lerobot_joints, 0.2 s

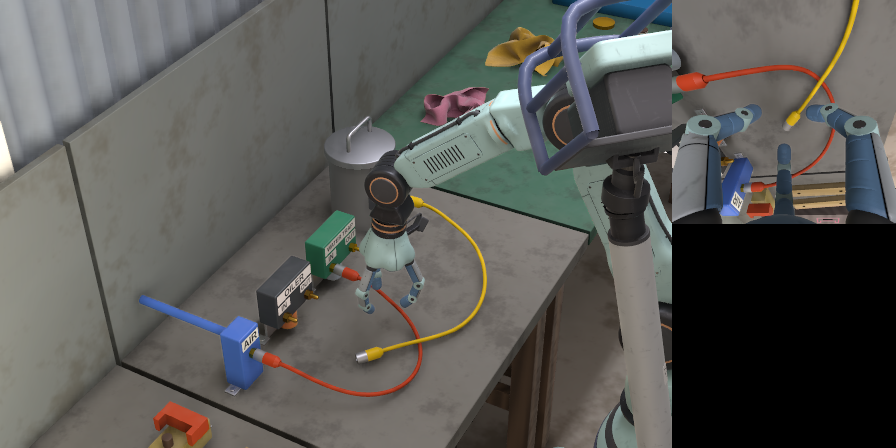R joints -8 6 109 0 48 -131, 438 63 108, 7 4 -100, -74 67 -3, 58, tips 0 -37 147, 32 19 146, -32 19 146. Torso joints 86. Base. Camera -289 1318 1347, 44 -67 -60, -86 -51 -5
{"j1.pos": -7.6, "j2.pos": 5.9, "j3.pos": 109.0, "j4.pos": -0.2, "j5.pos": 48.2, "j6.pos": -130.6, "grip.pos": 41, "thumb_x.pos": 0.0, "thumb_y.pos": -37.3, "thumb_z.pos": 146.6, "index_x.pos": 31.6, "index_y.pos": 18.6, "index_z.pos": 146.1, "middle_x.pos": -31.7, "middle_y.pos": 18.6, "middle_z.pos": 146.1, "t1.pos": 86.0, "forward.pos": 0.0, "left.pos": 0.0, "turn_left.pos": 0.0}

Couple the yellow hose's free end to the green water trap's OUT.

{"j1.pos": -13.1, "j2.pos": 8.1, "j3.pos": 110.2, "j4.pos": -1.7, "j5.pos": 45.7, "j6.pos": -130.3, "grip.pos": 41, "thumb_x.pos": 0.0, "thumb_y.pos": -37.6, "thumb_z.pos": 146.4, "index_x.pos": 32.0, "index_y.pos": 19.0, "index_z.pos": 145.9, "middle_x.pos": -32.3, "middle_y.pos": 18.9, "middle_z.pos": 145.8, "t1.pos": 86.0, "forward.pos": 0.2, "left.pos": 0.0, "turn_left.pos": 0.0}
